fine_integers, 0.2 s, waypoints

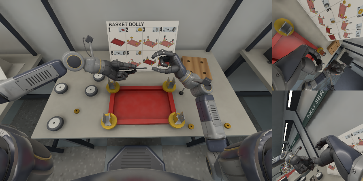R 465 -84 256, 0 100 0, 82 0 57, 35, tips 15 22 125, 23 71 126, 6 71 126, -10 40 66, -22 39 60. L 463 8 225, 0 -100 1, -39 1 92, 18, tips 15 -30 124, 24 -62 126, 6 -63 125, -10 -42 56, -22 -42 51. Base. Head 0 57. Camera 103 -5 598, 54 0 -84, 0 -100 0
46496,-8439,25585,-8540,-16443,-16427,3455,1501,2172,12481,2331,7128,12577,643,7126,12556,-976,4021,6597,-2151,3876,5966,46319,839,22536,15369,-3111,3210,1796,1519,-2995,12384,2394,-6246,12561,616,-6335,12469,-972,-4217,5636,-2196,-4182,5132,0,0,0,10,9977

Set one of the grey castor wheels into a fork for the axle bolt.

46506,-7720,25615,-8574,-16501,-16378,3509,1497,2115,12480,2331,7217,12576,640,7133,12553,-980,4029,6605,-2110,3924,5927,46316,1551,22485,15262,-3084,3209,337,1721,-4915,11750,2191,-5143,12237,548,-5519,12153,-986,-4148,5654,-2136,-4108,5197,-272,2780,2,17,9971
